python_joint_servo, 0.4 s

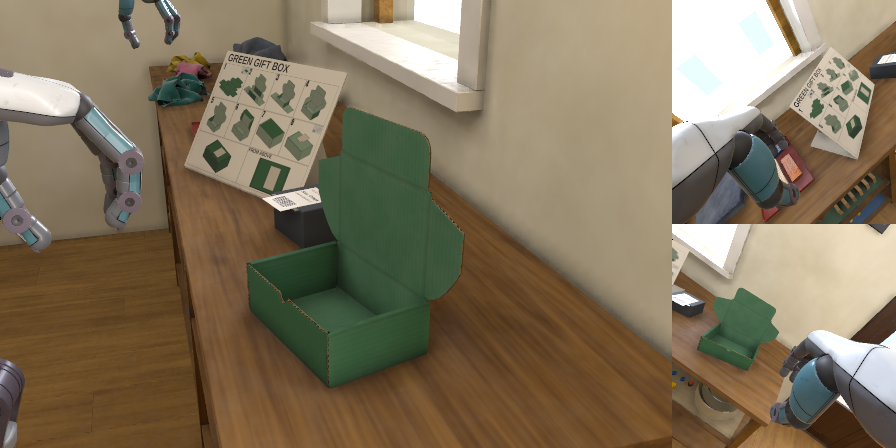R joints -2 45 37 135 68 -73 -5, 478 -428 300, 22 8 -97, 91 33 24, 48, tips 22 24 153, 29 92 155, 5 92 154. L joints 23 132 -79 105 58 36 49, 280 804 288, 11 0 -99, -99 -4 -11, 62, tips 21 -17 153, 30 -99 154, 6 -99 154. Torso joints 514. Base. Camera 701 -1027 535, 2 92 -38, 100 -2 -1
right.servo_j([-0.041, 0.793, 0.654, 2.362, 1.191, -1.280, -0.086])
right.gripper.move(0.048)
right.move_thumb(0.022, 0.024, 0.153)
right.move_index(0.029, 0.092, 0.155)
right.move_middle(0.005, 0.092, 0.154)
left.servo_j([0.399, 2.305, -1.378, 1.829, 1.013, 0.621, 0.849])
left.gripper.move(0.062)
left.move_thumb(0.021, -0.017, 0.153)
left.move_index(0.030, -0.099, 0.154)
left.move_middle(0.006, -0.099, 0.154)
torso.move(0.514)
base.move(0.000, 0.000, 0.000)

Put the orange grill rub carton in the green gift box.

right.servo_j([-0.039, 0.795, 0.651, 2.360, 1.190, -1.280, -0.085])
right.move_thumb(0.021, 0.024, 0.153)
right.move_index(0.030, 0.092, 0.155)
left.servo_j([0.398, 2.305, -1.376, 1.829, 1.013, 0.619, 0.850])
base.move(-0.003, 0.065, -0.054)
